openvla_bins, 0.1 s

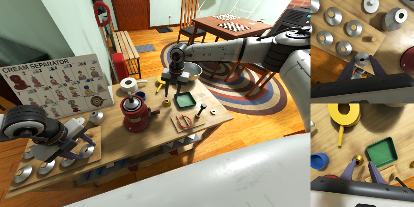R 98 -46 627, 0 62 79, 95 26 -20, 50. L -300 201 446, 0 62 79, 56 -65 51, 57. Base. Head -15 52. Camera 520, 0 -62 -78

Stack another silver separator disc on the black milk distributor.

128 128 128 128 128 128 99 134 114 118 128 128 128 106 128 128 128 128 128
